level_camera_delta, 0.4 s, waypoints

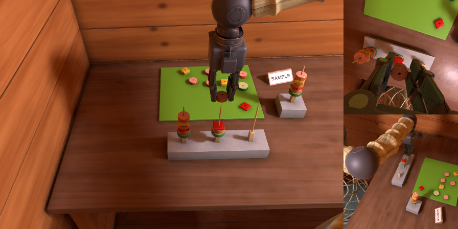R 114 506 573, -1 100 1, 100 1 0, 33. Base. Camera 725, -3 72 69, 100 4 0

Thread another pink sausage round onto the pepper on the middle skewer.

R499501492500500500499 B500500500
